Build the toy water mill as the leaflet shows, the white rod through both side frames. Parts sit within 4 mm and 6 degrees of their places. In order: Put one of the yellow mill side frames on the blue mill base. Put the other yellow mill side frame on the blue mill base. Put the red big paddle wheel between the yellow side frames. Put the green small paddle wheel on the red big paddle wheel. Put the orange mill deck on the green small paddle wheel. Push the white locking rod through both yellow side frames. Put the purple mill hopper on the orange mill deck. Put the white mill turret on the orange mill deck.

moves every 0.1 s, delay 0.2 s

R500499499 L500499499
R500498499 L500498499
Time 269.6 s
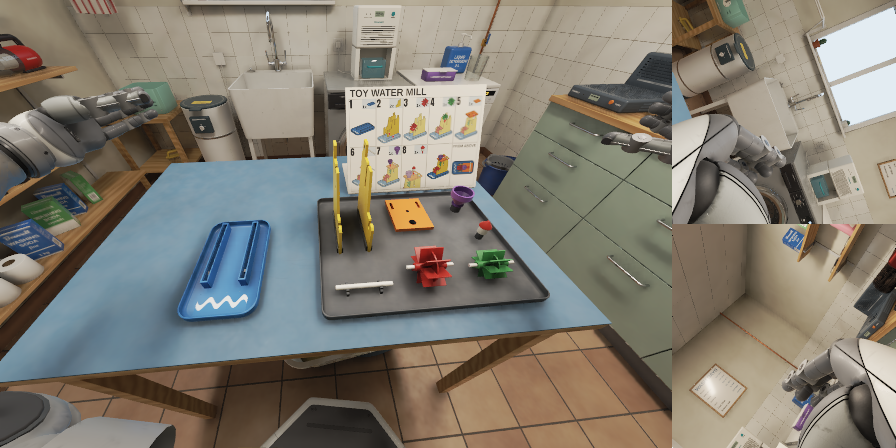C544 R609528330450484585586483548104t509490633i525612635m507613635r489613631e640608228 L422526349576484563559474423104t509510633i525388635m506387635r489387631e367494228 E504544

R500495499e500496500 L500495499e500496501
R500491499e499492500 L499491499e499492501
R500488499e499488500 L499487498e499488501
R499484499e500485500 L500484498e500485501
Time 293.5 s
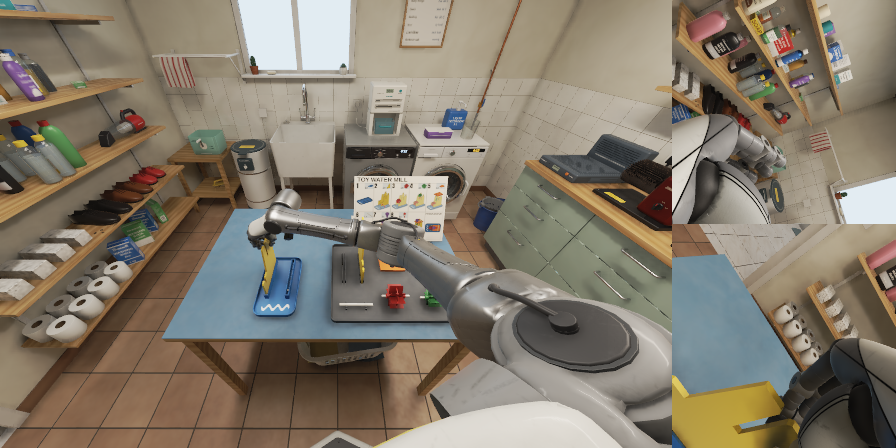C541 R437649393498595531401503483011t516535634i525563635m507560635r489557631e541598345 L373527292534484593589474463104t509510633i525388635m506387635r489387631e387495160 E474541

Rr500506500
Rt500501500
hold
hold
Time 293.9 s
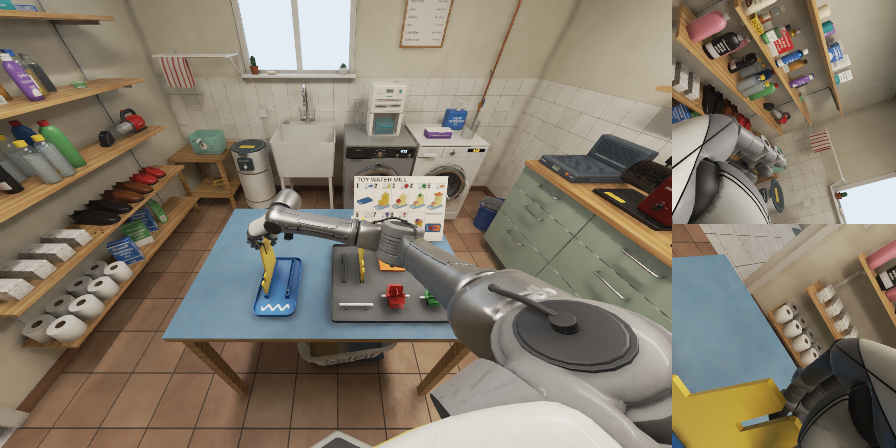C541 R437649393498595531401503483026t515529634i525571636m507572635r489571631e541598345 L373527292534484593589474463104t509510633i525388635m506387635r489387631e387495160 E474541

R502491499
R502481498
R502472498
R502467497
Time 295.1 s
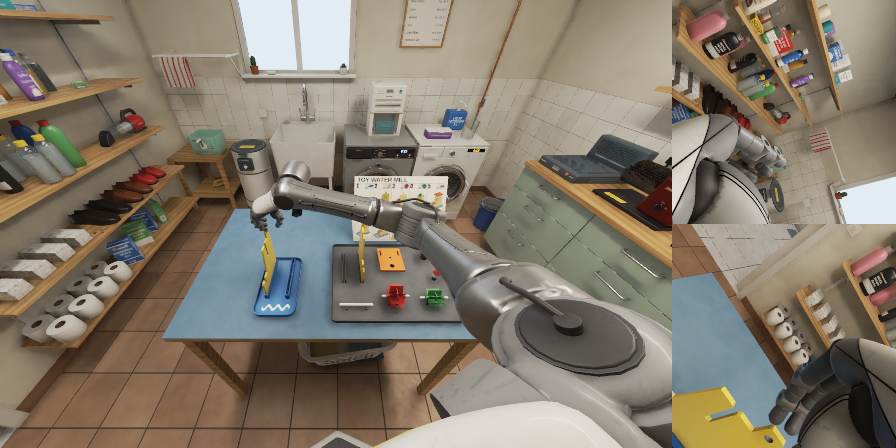C541 R449625393498595532401503484026t515530634i525571636m507572635r489572631e555588350 L373527292534484593589474463104t509510633i525388635m506387635r489387631e387495160 E474541

R554501507500502500500
R554501507500502500500
R555501506500502500500
R555501506500502501500
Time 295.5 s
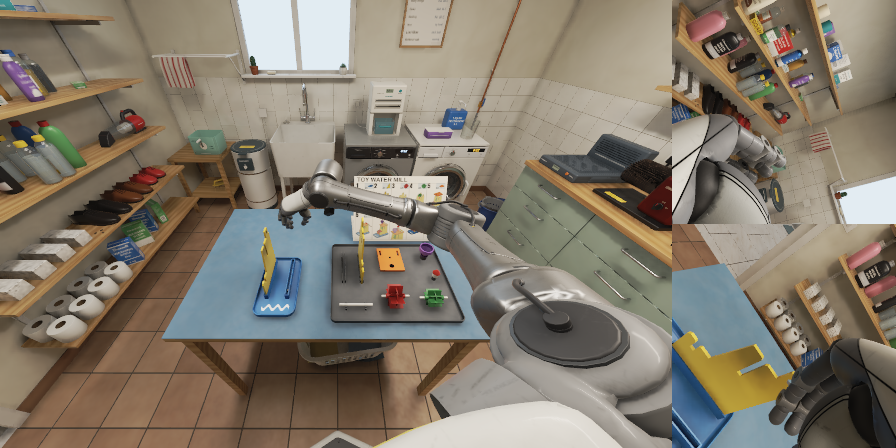C541 R471625396498594533401502487026t515530634i525571636m507572635r489572631e575588347 L373527292534484593589474463104t509510633i525388635m506387635r489387631e386495160 E474541

R555502506
R553501507500502500500
R553500507500502500500
R553500506500502500500
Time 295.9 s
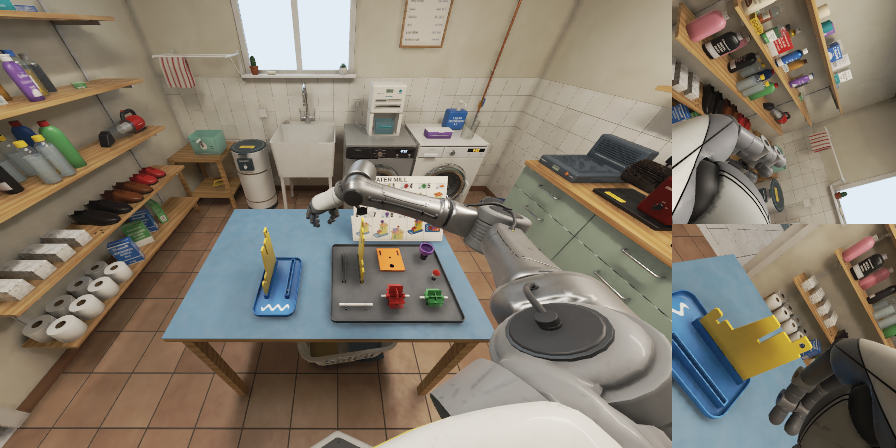C541 R494626398497594534401501489026t515530634i525571636m507572635r489572631e594585341 L373527292534484593589474463104t509510633i525388635m506387635r489387631e386495160 E474541

R551501505500502500500
R547501505500502500500
R536500504
R525500502500501500500
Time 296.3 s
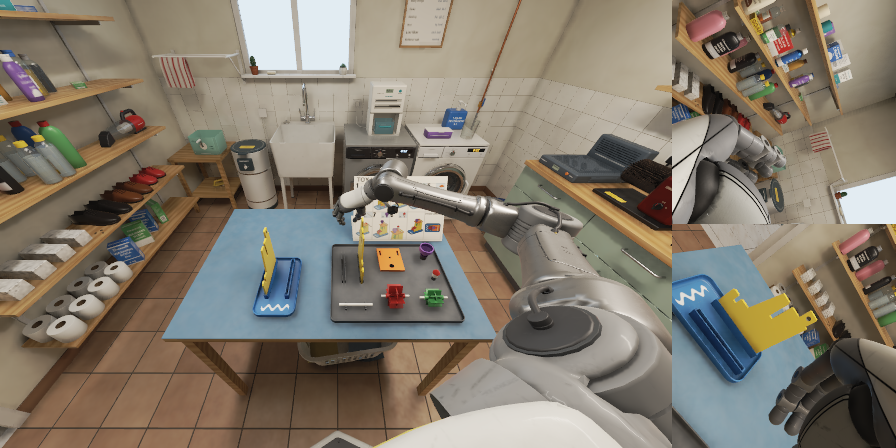C541 R515626401498594534400500492026t515530634i525571636m507572635r489572631e609579333 L373527292534484593589474463104t509510633i525388635m506387635r489387631e386495160 E474541

R512499501
hold
hold
R500499499
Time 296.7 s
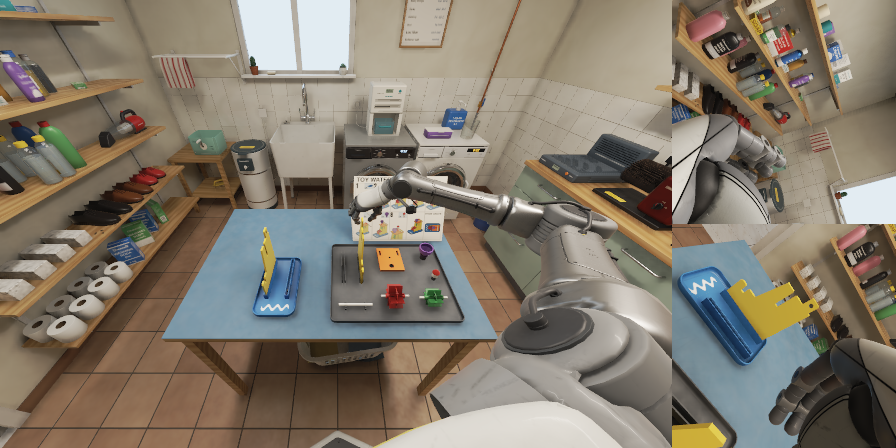C541 R527627403498594534400500494026t515530634i525571636m507572635r489572631e615575329 L373527293534484593589474463104t509510633i525388635m506387635r489387631e385495160 E474541

hold
hold
hold
hold
hold
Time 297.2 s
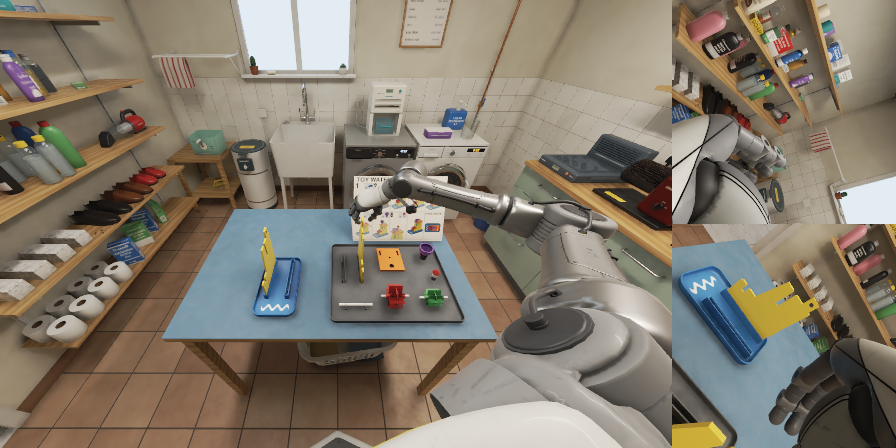C541 R527627403498594534400500494026t515530634i525571636m507572635r489572631e615575329 L373527293534484593589474463104t509510633i525388635m506387635r489387631e386495160 E474541

R500507500
R500516502
R500523503
R499526504
R500525505
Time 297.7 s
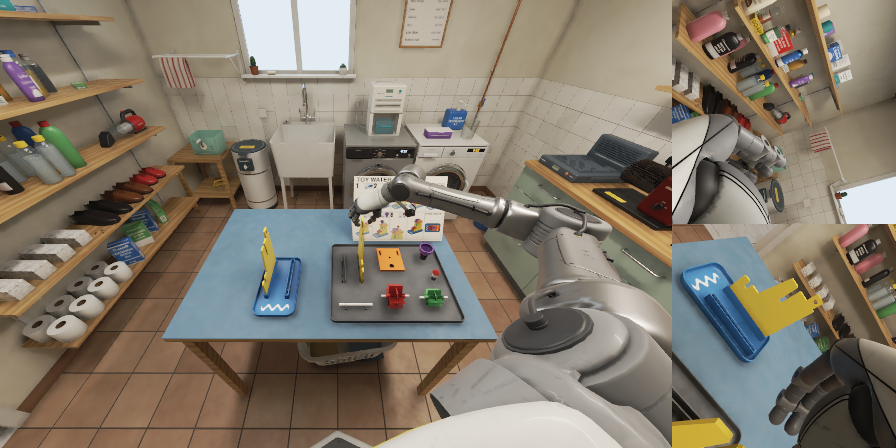C541 R527631404498594534400500494026t515530634i525571636m507572635r489572631e614577329 L373527293534484593589474463104t509510633i525388635m506387635r489387631e386495160 E474541

R500522504
R501519503
R501518502
R501516503
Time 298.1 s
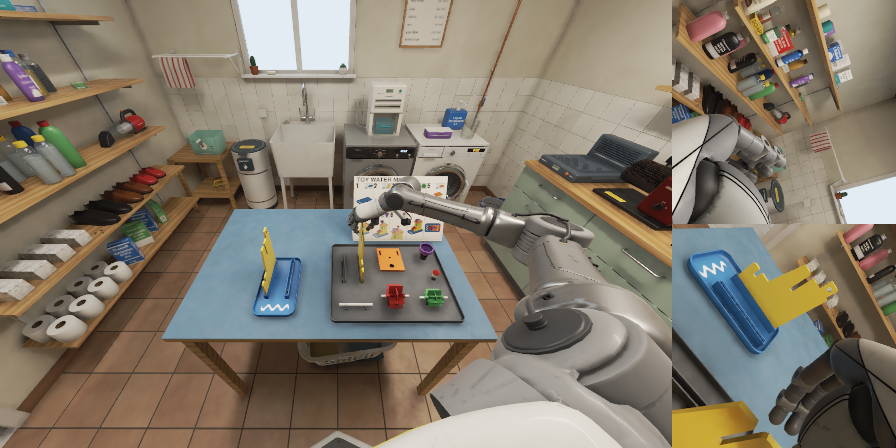C541 R526642406498594534400500494026t515530634i525571636m507572635r489572631e611583329 L373527293534484593589474463104t509510633i525388635m506387635r489387631e386495160 E474541

R500514502
R500508501
hold
hold
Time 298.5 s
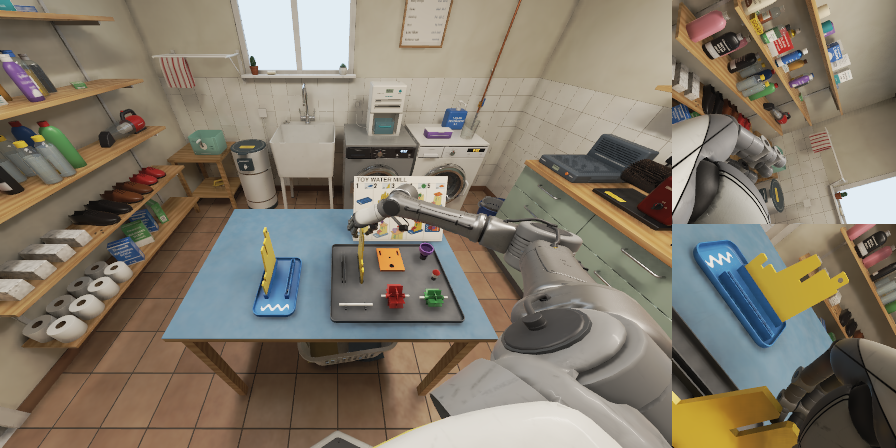C541 R526649407498594534400500494026t515530634i525571636m507572635r489572631e609587329 L373527293534484593589474463104t509510633i525388635m506387635r489387631e386495160 E474541

hold
Rt501504500i500496500m500497500r500497500
Rt501505500i500495500m500495500r500495500
R500499499t501505500i500494500m500495500
Rt501504500i500494500m500495500r500495500
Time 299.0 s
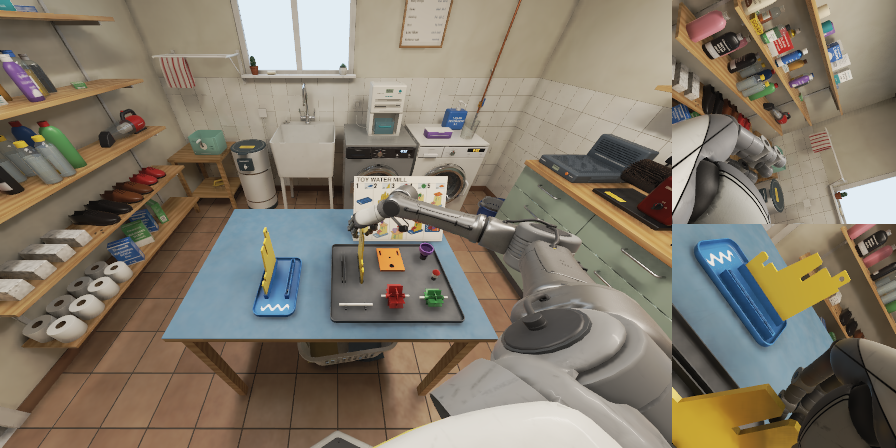C541 R527649408498594534400500494024t515530634i525571636m507571635r489572631e609588329 L373527293534484593589474463104t509510633i525388635m506387635r489387631e386495160 E474541

Rt501504500i500494500m500495500r500495500
Rt501504500i500494500m500495500r500495500
Rt501504500i500494500m500495500r500495500
Rt501504500i500494500m500495500r500495500
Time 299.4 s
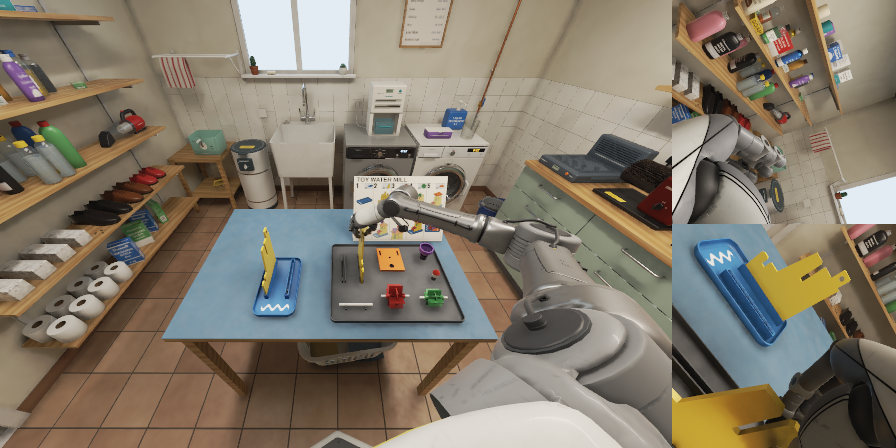C541 R527649408498594534400500494009t516537634i525562636m507564635r489564631e609587329 L373527293534484593589474463104t509510633i525388635m506387635r489387631e386495160 E474541

Rt500499500i500498499m500495500r500495500
Rt500502500i499496499m500499500r500494500
Rt501509497i499494498m500499499r500494500
Rt502516495i498491497m500498498
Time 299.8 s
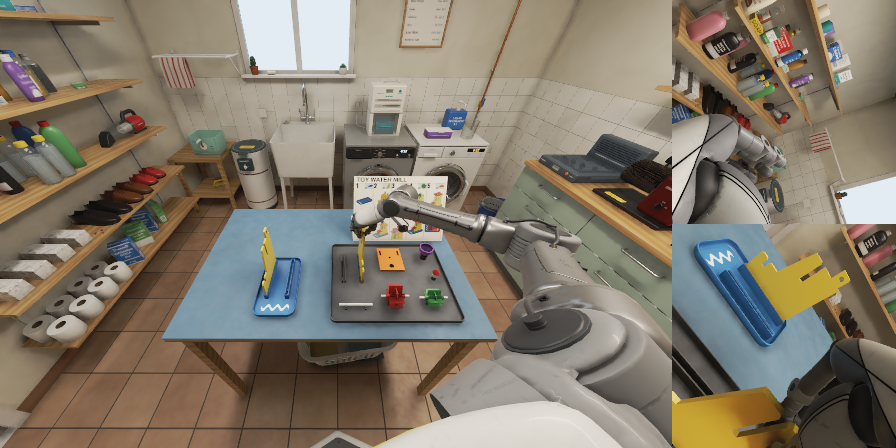C541 R526649408498594534400500494004t516538635i525558636m507558636r489558631e609587329 L373527293534484593589474463104t509510633i525388635m506387635r489387631e386495160 E474541

Rt502519493i498490496m500497498r500497499
Rt502518493r500496498
R500495499t502519494i498489496m499497499
R500487499t502518494
R500477499t502518494
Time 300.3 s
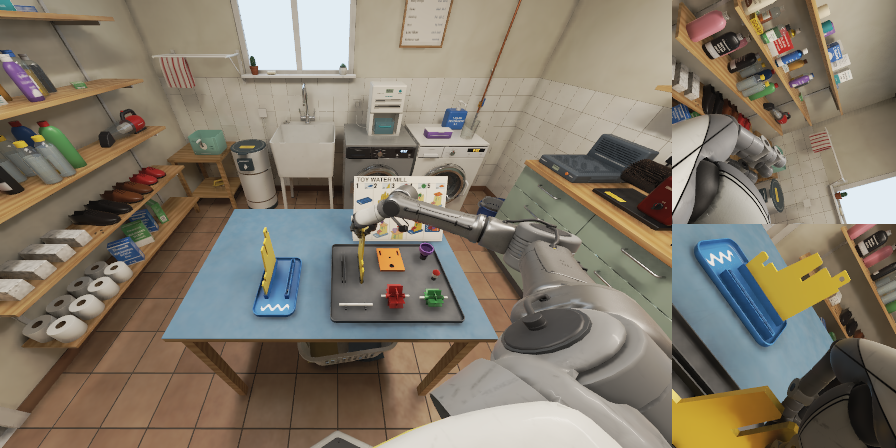C541 R527649408498594534400500494001t517540634i525557636m507557634r488555632e609587329 L373527293534484593589474463104t509510633i525388635m506387635r489387631e386495160 E474541

R500470499t502518493
R495467498t502519493
R486468496499500500500t502518493
R472474494t502518493
